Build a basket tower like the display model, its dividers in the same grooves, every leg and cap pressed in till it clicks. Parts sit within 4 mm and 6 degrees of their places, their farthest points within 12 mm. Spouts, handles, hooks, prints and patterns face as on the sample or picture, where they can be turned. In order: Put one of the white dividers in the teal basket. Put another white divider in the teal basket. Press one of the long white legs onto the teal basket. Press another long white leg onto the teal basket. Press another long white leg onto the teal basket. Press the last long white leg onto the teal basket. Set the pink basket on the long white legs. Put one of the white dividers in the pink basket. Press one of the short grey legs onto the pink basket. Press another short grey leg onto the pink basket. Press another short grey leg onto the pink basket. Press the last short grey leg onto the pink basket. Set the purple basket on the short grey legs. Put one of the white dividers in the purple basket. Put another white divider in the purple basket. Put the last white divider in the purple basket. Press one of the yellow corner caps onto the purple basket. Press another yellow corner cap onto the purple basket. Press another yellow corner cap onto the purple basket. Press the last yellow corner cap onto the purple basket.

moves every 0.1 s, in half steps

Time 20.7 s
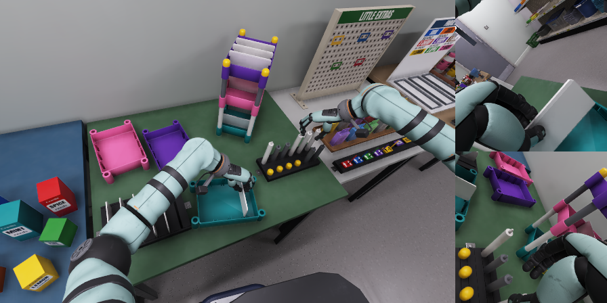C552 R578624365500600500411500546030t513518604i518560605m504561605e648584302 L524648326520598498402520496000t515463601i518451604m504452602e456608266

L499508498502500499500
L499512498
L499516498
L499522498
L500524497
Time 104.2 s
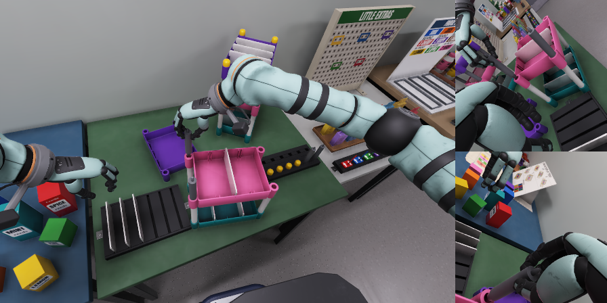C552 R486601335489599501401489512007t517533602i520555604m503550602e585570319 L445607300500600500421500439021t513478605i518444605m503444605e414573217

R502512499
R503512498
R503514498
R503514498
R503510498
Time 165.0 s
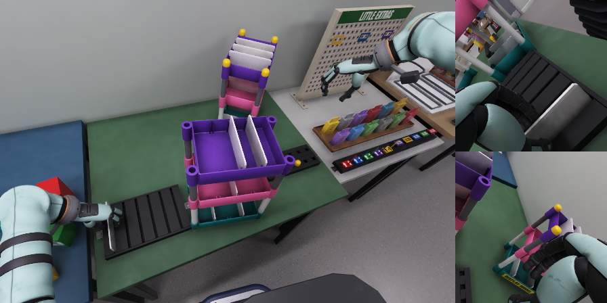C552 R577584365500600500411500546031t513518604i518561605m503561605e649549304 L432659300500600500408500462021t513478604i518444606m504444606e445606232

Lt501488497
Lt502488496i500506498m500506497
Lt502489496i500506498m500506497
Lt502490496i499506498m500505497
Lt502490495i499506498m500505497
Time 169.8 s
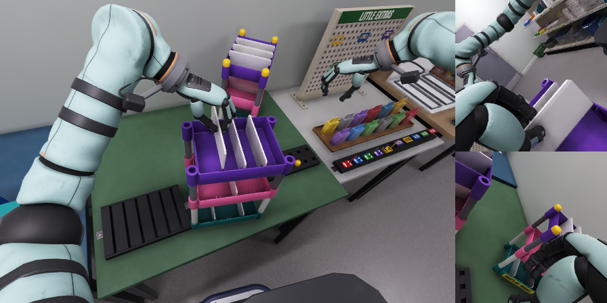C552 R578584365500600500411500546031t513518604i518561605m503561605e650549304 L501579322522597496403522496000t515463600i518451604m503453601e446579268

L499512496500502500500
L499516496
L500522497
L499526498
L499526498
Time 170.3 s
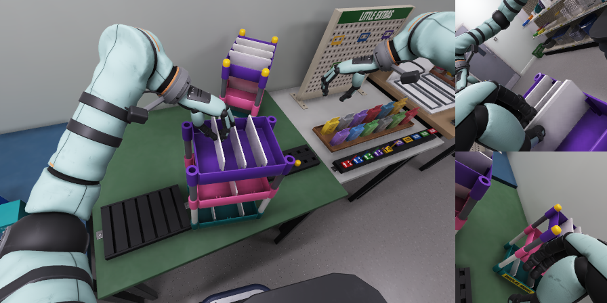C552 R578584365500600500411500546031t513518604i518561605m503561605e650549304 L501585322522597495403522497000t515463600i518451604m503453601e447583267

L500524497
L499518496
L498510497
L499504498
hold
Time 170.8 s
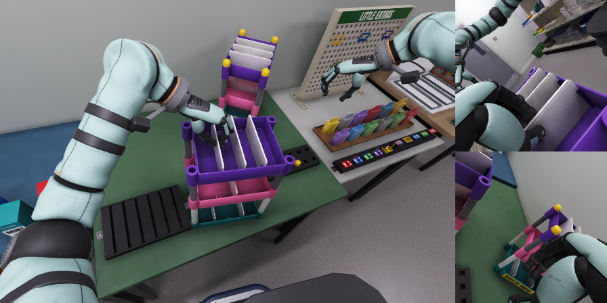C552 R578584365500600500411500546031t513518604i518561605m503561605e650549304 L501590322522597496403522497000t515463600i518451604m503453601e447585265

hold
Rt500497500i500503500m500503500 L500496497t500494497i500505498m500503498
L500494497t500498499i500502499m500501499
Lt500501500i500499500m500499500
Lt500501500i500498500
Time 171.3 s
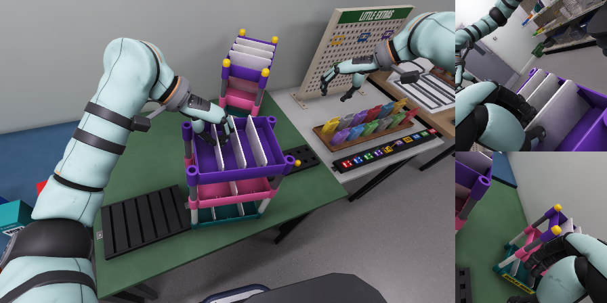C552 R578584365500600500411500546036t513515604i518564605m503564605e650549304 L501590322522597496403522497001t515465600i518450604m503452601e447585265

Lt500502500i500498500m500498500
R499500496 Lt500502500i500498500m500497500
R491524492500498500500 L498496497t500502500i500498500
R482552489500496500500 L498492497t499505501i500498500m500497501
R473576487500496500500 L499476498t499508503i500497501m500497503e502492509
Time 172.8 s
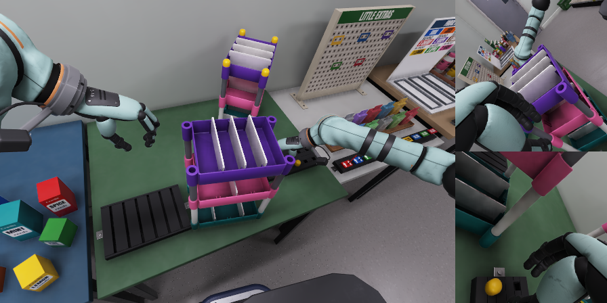C552 R557646355500600499405501532037t513515604i518564605m503564605e632584302 L467577309509600502409509459021t513478604i518444605m503444605e425576242

R482582489501494502500 L412496465495472511500e470480438
R491562494 L422494468497476510500e476480443
R498540497502500499500 L434494471497480510500e481484454
R502520496 L452494478498486507500
L468494486498490504500
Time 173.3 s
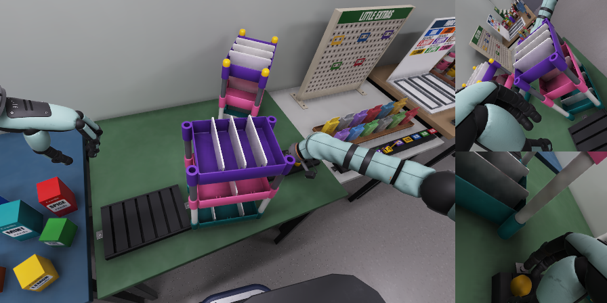C552 R554662353500600500404500530037t513515604i518564605m503564605e624592300 L446577300501600501420501440021t513478604i518444605m503444605e419572228

L485494493
L498496497
hold
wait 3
R503496500 L506498498
hold
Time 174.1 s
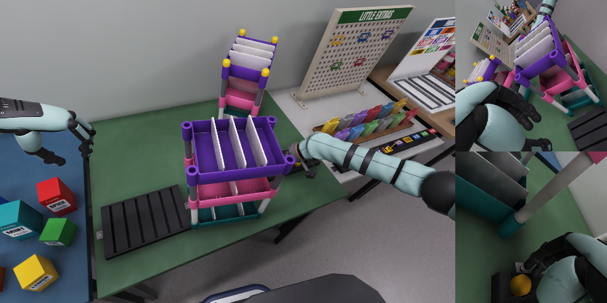C552 R555662354500600500404500530037t513515604i518564605m503564605e624592300 L444577300500600500421500439021t513478604i518444605m503444605e418571226

hold
R502498499
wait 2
R503498498
R503500498501500502500
R502500499
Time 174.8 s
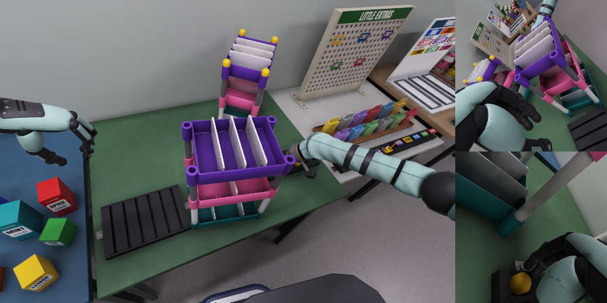C552 R555663354500600500405500530037t513515604i518564605m503564605e624592299 L445577300500600500421500439021t513478604i518444605m503444605e418571226

hold
hold
Rt501507500i500494500m500494500
Rt501512501i501494501m500493502
Rt503522496i501487497m501487496
Rt503523493i500487496m501487495
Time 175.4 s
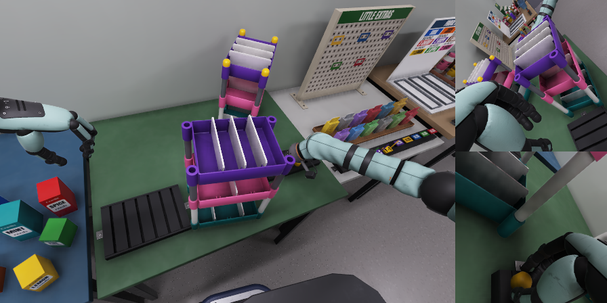C552 R555663354500600500404500530016t514527604i519556605m504555605e624592299 L445577300500600500421500439021t513478604i518444605m503444605e418571226

Rt504524491i500487496m501487495
Rt503524490i499487496m500488494
Rt502524489m500488494
Rt501524488
hold
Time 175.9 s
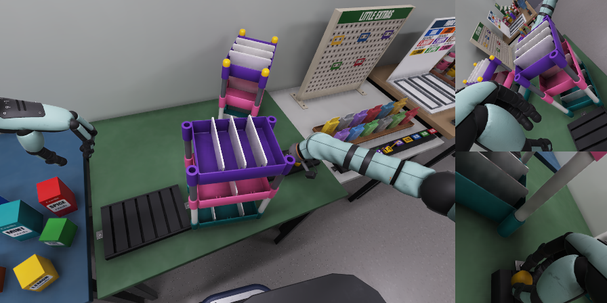C552 R555663354500600500404500530013t516529603i519556605m503553603e624592299 L445577300500600500421500439021t513478604i518444605m503444605e418571226

Rt500524488
hold
hold
R502468499
R502438499
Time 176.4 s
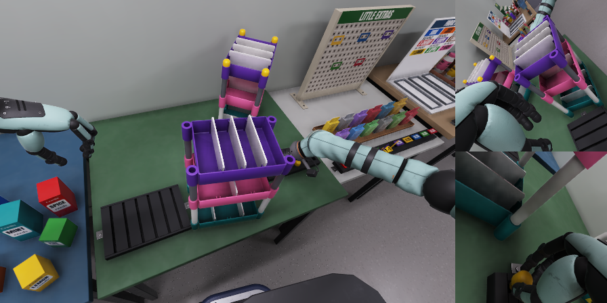C552 R555658354500600501404500530013t516529603i519556605m503553603e625591300 L445577300500600500421500439021t513478604i518444605m503444605e418571226

R503416498
R503404498
R502396499
R502392499
R502390499 L502496499
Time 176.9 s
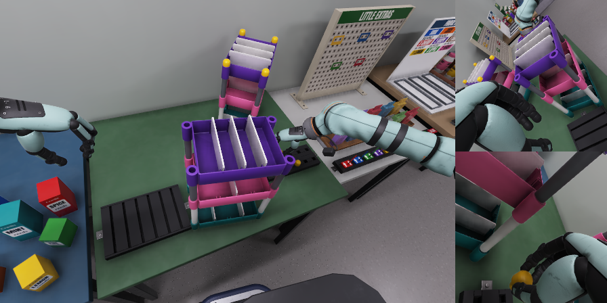C552 R555634354500600501405499530013t516529603i519556605m503553603e634579304 L445577300500600500421500439021t513478604i518444605m503444605e418571226

R500390497
R498390497498494501500
R495392494498488501500
R489394488500486500500
R481396484500484500500
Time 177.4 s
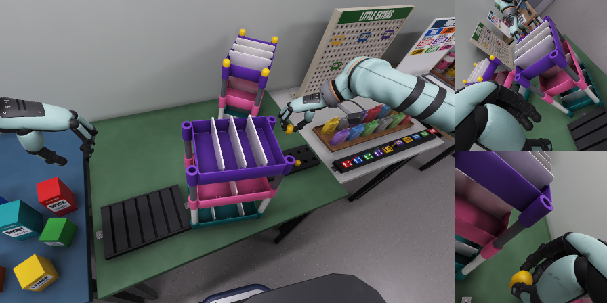C552 R553602352499600501402499521013t516529603i519556605m503553603e637563309 L445577300500600500421500439021t513478604i518444605m503444605e418571227

R471400477498482501500
R462404468500480503500
R452412461500480503500
R443422455498480501500
R436432450498480501500
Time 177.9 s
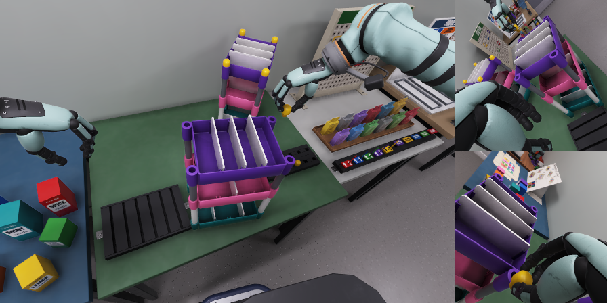C552 R540579342498600500400498503013t516529603i519556605m503553603e630551314 L445577300500600500421500439021t513478604i518444605m503444605e418571226

R430442445500480503500
R425454441500480503500
R422464438500478503500
R421472436500478503500
R420482437500480503500
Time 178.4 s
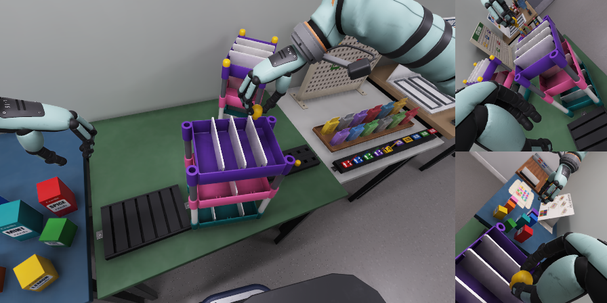C552 R518569326497600499402497483013t516529603i519556605m503553603e613545319 L445577300500600500421500439021t513478604i518444605m503444605e418571226

R418492436500482503500
R418502436500482503500
R421514436500482503500
R425526438500482503500
R438538449500484503500
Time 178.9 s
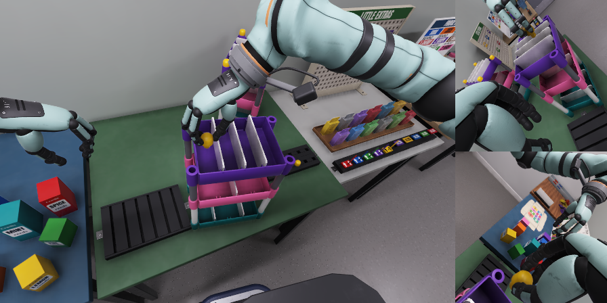C552 R496573309496600498406496466013t516529603i519556605m503553603e591546318 L444577300500600500421500439021t513478604i518444605m503444605e418571227

R456548463501488502500
R479546481501494502500
R497536492
R503520498
hold
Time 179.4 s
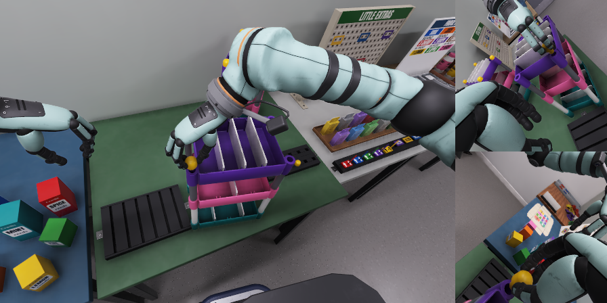C552 R491583305495600498408495462013t516529603i519556605m503553603e585553316 L445577300500600500421500439021t513478604i518444605m503444605e418571227

hold
hold
R503500500496500498500
R504504502495500496500
R504508499
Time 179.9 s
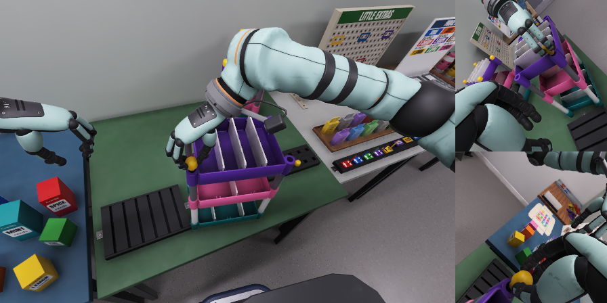C552 R491584305497600496408496462013t516529603i519556605m503553603e585553316 L444577300500600500421500439021t513478604i518444605m503444605e418571227

R503510498
R503512498
R503514498
R503514498
R502510499
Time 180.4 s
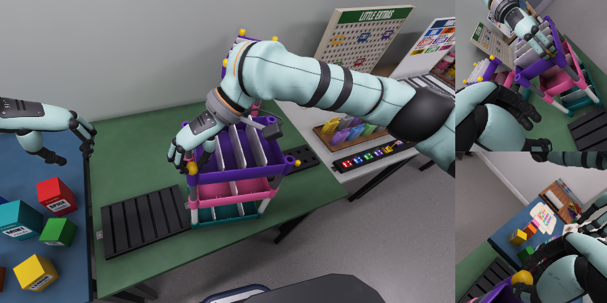C552 R491588305497600496408496462013t516529603i519556605m503553603e585556316 L445577300500600500421500439021t513478604i518444605m503444605e418571227

R502510499
R502516499
R502516499
R502518499
hold
hold
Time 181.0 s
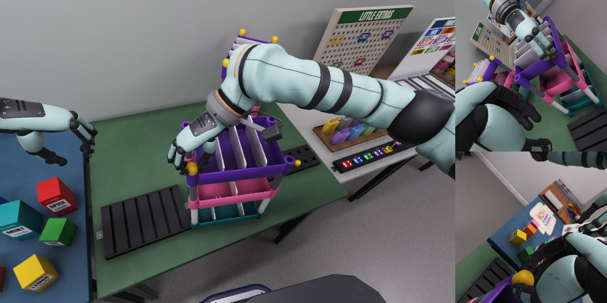C552 R491588305496600496408495462013t516529603i519555604m503553602e585557315 L445577300500600500421500439021t513478604i518444605m503444605e418571227

R503504500t500519492i499491497m501492496
R503494500t500506498i500497499m500497499
R502492499t500499500i500501500m500500499
Rt500499500m500501500
R505494496t500499500i500502500m500502500
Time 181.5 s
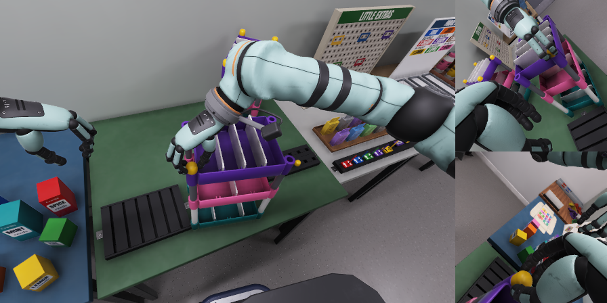C552 R491588306497600496408496462016t516526603i519557605m503554603e585556316 L444577300500600500421500439021t513478604i518444605m503444605e418571227

R505490496t500499500i500502500m500503500
R507474500t499493500i500506500m500507500
R514458505500502500500t498489501i499507501m500509502
R537456523500508500500t497490501i499505501m501507502
R562460541500512500500
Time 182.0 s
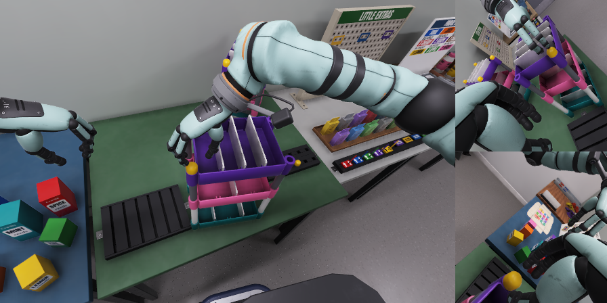C552 R494581308497600496407496465033t515518604i519564605m503563604e588552317 L444577300500600500421500439021t513478604i518444605m503444605e418571227

R582470551500514500500i499500500
R591478557502516499500t499498500m500501501
R592486561500518497500
R591492560500520497500
R590500558502520499500
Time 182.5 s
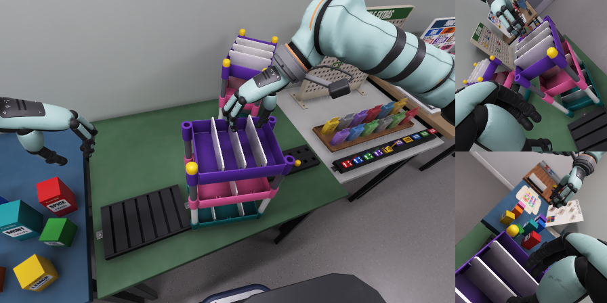C552 R518576325497600497402497480037t513514604i518564605m503564605e611549319 L445577300500600500421500439021t513478604i518444605m503444605e418571227

R590506558502520499500
R591512560500520497500
R590520558500520497500
R587528558502520499500
R583538556502520499500
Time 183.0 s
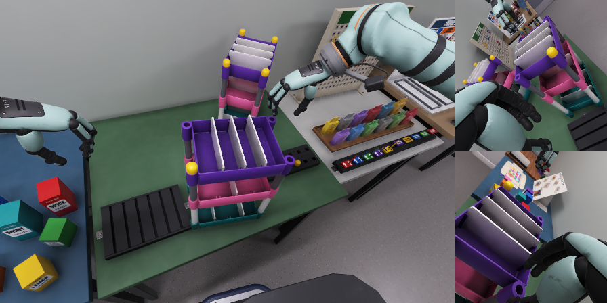C552 R542581342498600499400498500037t513514604i518564605m503564606e631552314 L445577300500600500421500439021t513478604i518444605m503444605e418571226

R578550552500520497500
R573560548500520497500
R564572540502520499500
R554582533502520499500
R542592526500518497500
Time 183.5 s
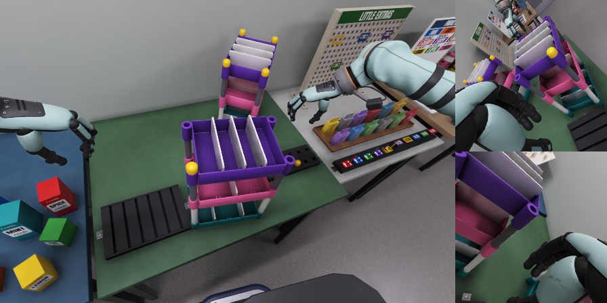C552 R560600355499600499402499519037t513514604i518564605m503564606e641560308 L445577300500600500421500439021t513478604i518444605m503444605e418571226

R529598519500516497500
R517602510502514499500
R510604503502510499500
R502606499502506499500
R500604497
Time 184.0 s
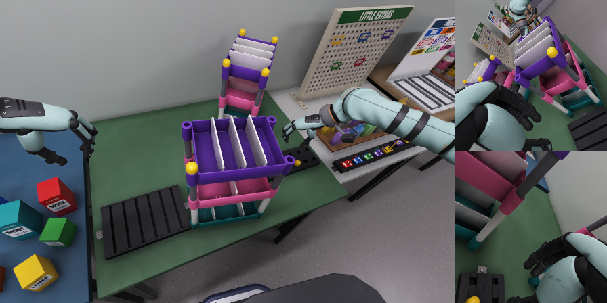C552 R564629358500600499404500529037t513514604i518564605m503564606e639575303 L445577300500600500421500439021t513478604i518444605m503444605e418571226

R500604497
R502600499
R500588497
R500576497
R502562499
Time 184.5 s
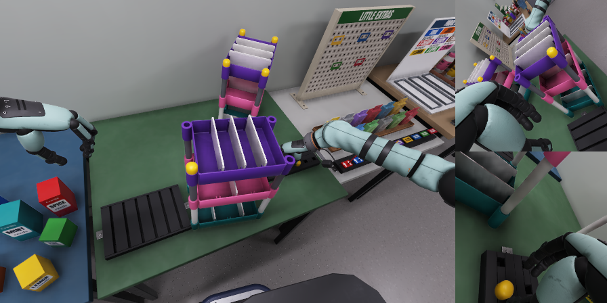C552 R564656358500600499404500530037t513514604i518564605m503564606e630589300 L445577300500600500421500439021t513478604i518444605m503444605e418571227

R502548499
R500524497
hold
hold
hold
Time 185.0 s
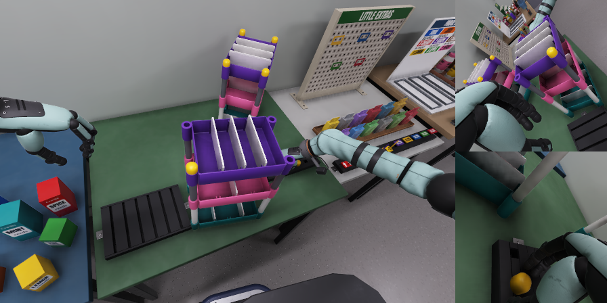C552 R564662358500600500405500530037t513514604i518564605m503564606e627592298 L445577300500600500421500439021t513478604i518444605m503444605e418571226

R502498499t501512500i500493500m500492500
Rt501515500i501487498m500487496
Rt503523495i501487497m500487496
Rt503523493i500487496m501488495
Rt503524491i499487496m501488494
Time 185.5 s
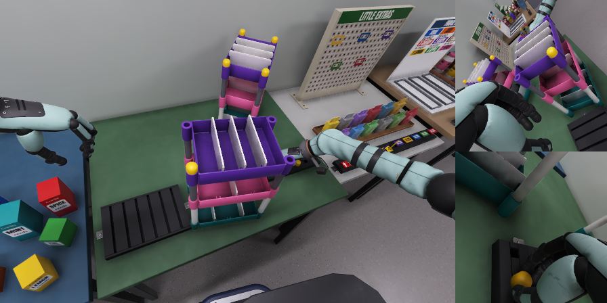C552 R564663358500600500405500530014t515528604i519555604m503553603e627592298 L445577300500600500421500439021t513478604i518444605m503444605e418571227

Rt502524489
Rt501525488
hold
Rt501524488i499487495m501488493
hold
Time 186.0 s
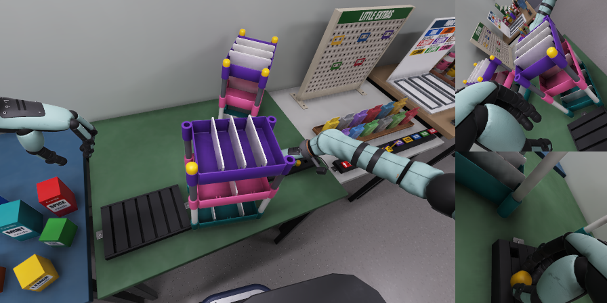C552 R564663358500600500405500530013t515528603i520555604m504553603e627592298 L445577300500600500421500439021t513478604i518444605m503444605e418571227

hold
R499470498
R497442500
R487420502501498502500e520460520
R473408507501496502500
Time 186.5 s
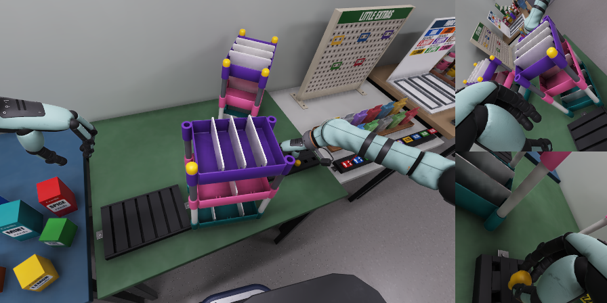C552 R562649359500600501404500529013t515528603i521555604m505554603e631587301 L445576300500600500421500439021t513478604i518444605m503444605e418571226

R460408510498496501500
R448412511498496501500
R443416510498496501500
R438418506498496501500
R432422502500496503500
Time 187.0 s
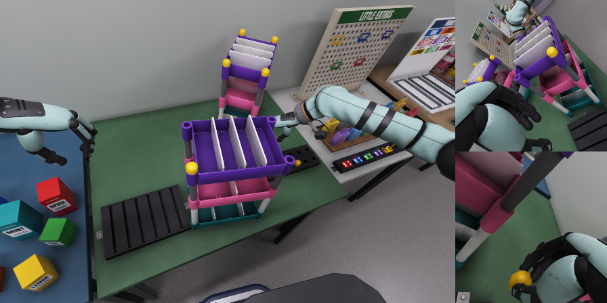C552 R546626361499600499403499525013t515528603i521555604m505554603e625576309 L445577300500600500421500439021t513478604i518444605m503444605e418571226

R431424501500496503500
R430424496500494503500
R428426493
R426430487501496502500
R425432483500494503500
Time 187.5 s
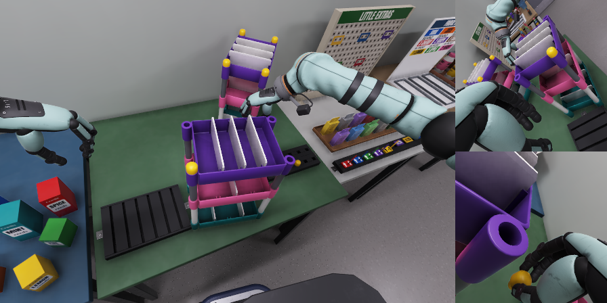C552 R526607359498600499402498521013t515528603i521555604m505554603e612566315 L445577300500600500421500439021t513478604i518444605m503444605e418571226

R426432477500494503500
R427434474
R428436469501496502500
R428438463500494503500
R429440458
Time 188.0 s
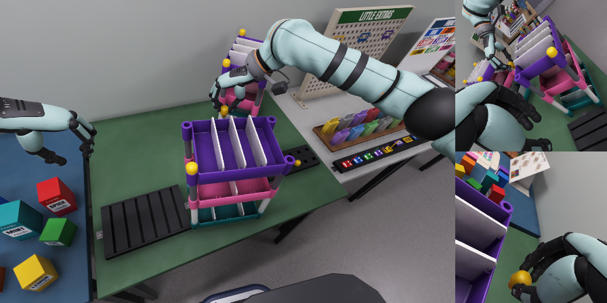C552 R505590351496600498401497516013t515528603i521555604m505554603e596557318 L444577300500600500421500439021t513478604i518444605m503444605e418571226

R429444453498496501500
R432448448500496503500
R437456444
R449470448501498502500
R463484456500496500500
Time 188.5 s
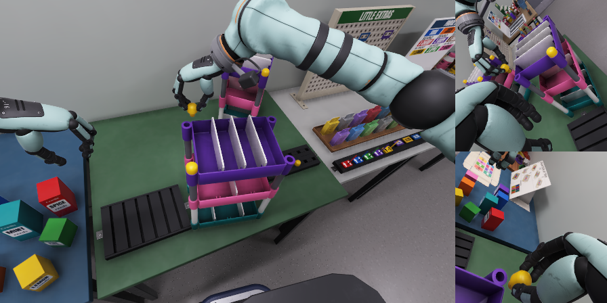C552 R487580337496600498401496513013t515528603i521555604m505554603e582549316 L444577300500600500421500439021t513478604i518444605m503444605e418571226

R480504473
R496520488e496508498
R502516496
hold
hold
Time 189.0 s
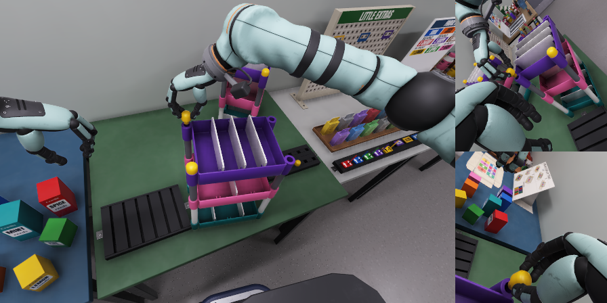C552 R485583335496600498401496513013t515528603i521555604m505554603e580549315 L445577300500600500421500439021t513478604i518444605m503444605e418571227

hold
hold
hold
R504500499503500498500
R503504500506500495500
R502506499
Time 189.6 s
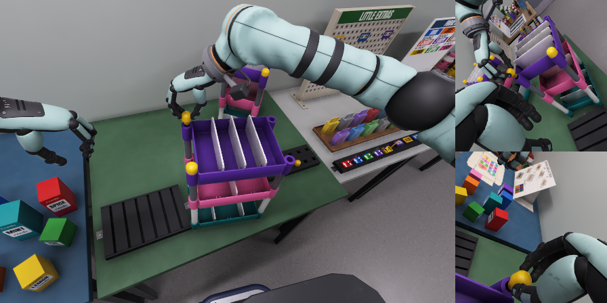C552 R485583335497600499401497513013t515528603i521555604m505554603e580549315 L445577300500600500421500439021t513478604i518444605m503444605e418571227

R503510498
R503514498
R503514498
R503512498
R503510498
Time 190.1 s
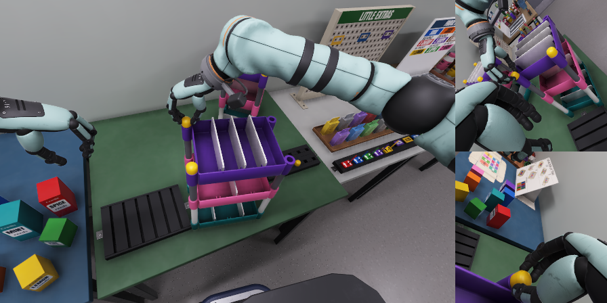C552 R485587335498600501401498512013t515528603i521555604m505553602e580551315 L445577300500600500421500439021t513478604i518444605m503444605e418571227

R503512498
R503516498
R504516499
R504518499
hold
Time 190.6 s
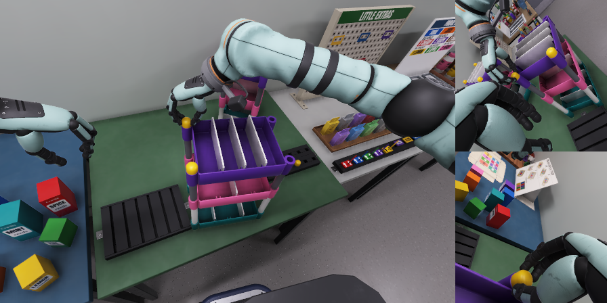C552 R485588335497600501401497513013t515528603i521555604m505554601e580552315 L445577299500600500421500439021t513478604i518444605m503444605e418571227

hold
R503506498t500516494i498490497m500493498
R503494498t500506498i499497499m500497499
R502494499t500499500i500501500m500500499
R503494498t500499500m500501500
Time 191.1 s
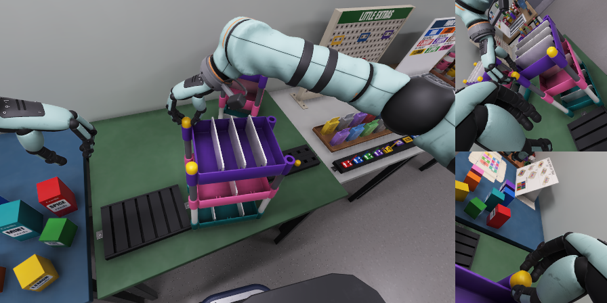C552 R485588335498600500401498512016t515526603i521556604m505554602e580552315 L444577300500600500421500439021t513478604i518444605m503444605e418571227

Rt500499500i500502500m500502500
R503490498t500499500i500502500m500503500
R504470499t500493500i500506500m500507501
R508450504t499489501i499507501m500508502
R523450518t498490501i498506501m499507503
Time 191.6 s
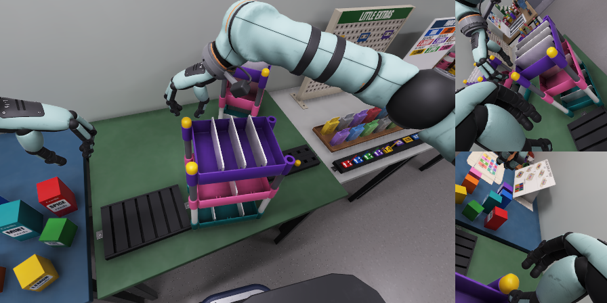C552 R486581336498600501401498512031t515519604i520563605m505562603e580548315 L444577300500600500421500439021t513478604i518444605m503444605e418571227

R540464535i498502501m499503502
R560492548i498500500
R572520554i499500500
R578542552
R577552545m500501500
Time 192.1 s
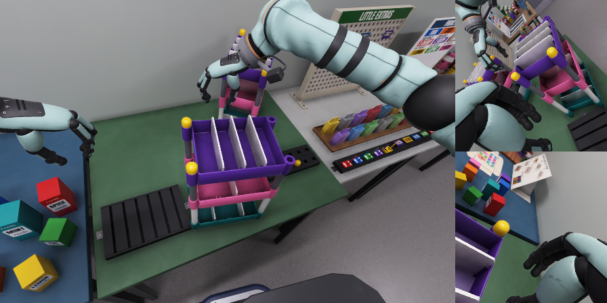C552 R501583349498600501401498512037t513515604i518564605m504564605e591551318 L445577300500600500421500439021t513478604i518444605m503444605e418571227

R574556537
R574560533
R574562530500500497500
R574564527
R577566523
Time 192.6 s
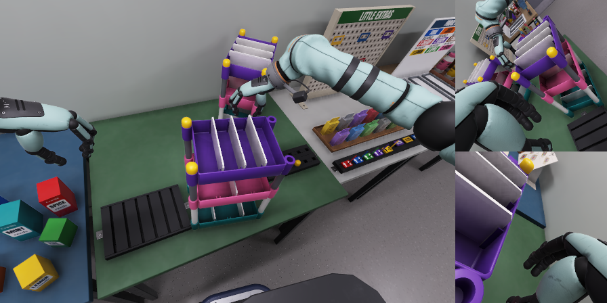C552 R523603360499600501401499512037t513514604i518564605m504565605e605562317 L444577300500600500421500439021t513478604i518444605m503444605e418571226

R576568519
R575568514
R574568513e538530484
R574570510
R574572506
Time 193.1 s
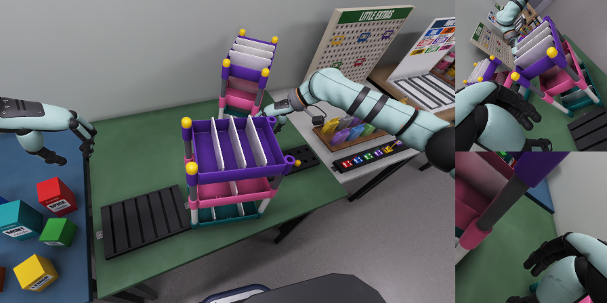C552 R541621364499600501401499512037t513514604i518564605m504565605e618572312 L445577300500600500421500439021t513478604i518444605m503444605e418571226

R573572501499500498500
R574572500
R572572497
R570572494
R570572491
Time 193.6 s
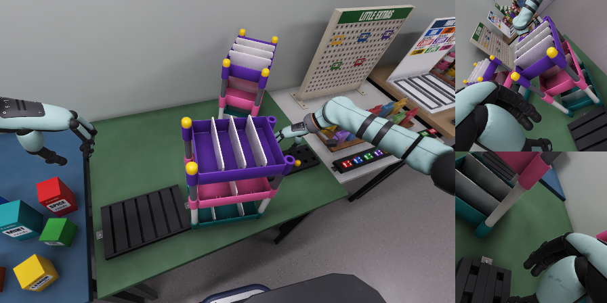C552 R563644364499600500401499512037t513514604i518564605m504565605e625582306 L445577300500600500421500439021t513478604i518444605m503444605e418571226

R566572489
R555568487
R541562488
R521550492
R505536496
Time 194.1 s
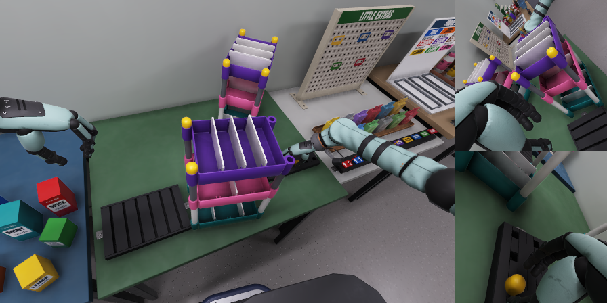C552 R574661362499600500401499512037t513514604i518564605m504565605e626590300 L445577300500600500421500439021t513478604i518444605m503444605e418571226

R499518498
hold
hold
hold
hold
R500496497500502497500
